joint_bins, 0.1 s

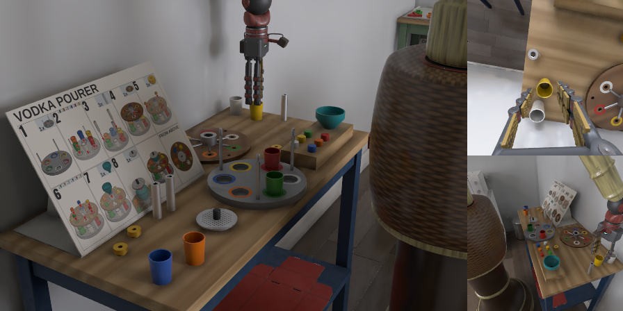R joints 35 53 28 60 0 39 -39, 608 -397 897, -1 1 -100, -7 100 1, 55. Torso joints 415. Camera 37 1176 1448, 35 -84 -41, -93 -38 -1

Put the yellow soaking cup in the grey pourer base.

128 129 128 127 128 127 128 73 128
